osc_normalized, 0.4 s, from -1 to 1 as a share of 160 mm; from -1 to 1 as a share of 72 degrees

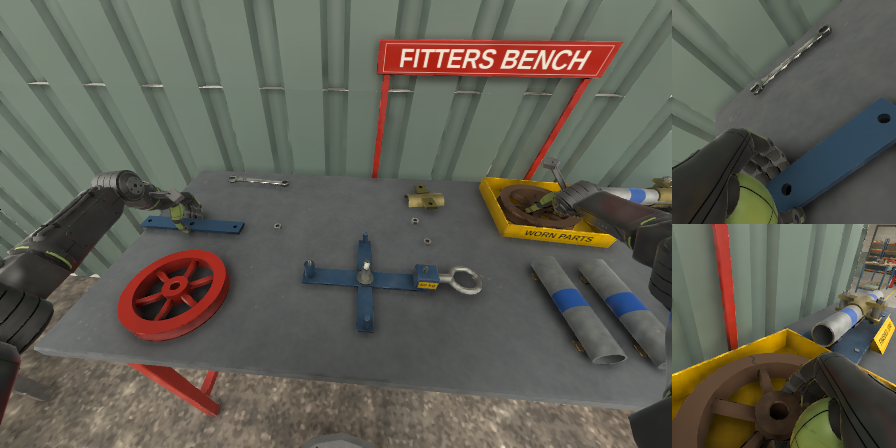R 625 -698 31, 56 -1 -83, 20 -97 14, 31, tips 14 15 124, 16 76 126, 6 45 63, -10 43 56, -22 42 51. L 690 339 15, 1 0 -100, -97 26 -1, 38, tips 15 -22 124, 21 -75 125, 3 -75 125, -13 -74 122, -28 -71 109. Base. Head -7 42. Camera 109 -12 495, 74 -9 -67, -12 -99 0

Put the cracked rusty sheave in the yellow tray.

[0.013, -0.001, -0.042, -0.008, -0.002, -0.001, 0.25, -0.026, -0.246, 0.062, -0.013, 0.238, 0.067, 0.000, 0.000, 0.000, 0.000, 0.000, 0.000, 0.000, 0.000, 0.000, -0.003, 0.005, 0.001, 0.000, 0.000, 0.000, 0.52, -0.006, 0.005, 0.006, 0.000, 0.000, 0.000, 0.002, 0.000, 0.006, 0.000, 0.000, 0.000, 0.000, 0.000, 0.000, 0.000, 0.000, 0.000, 0.000, 0.000]
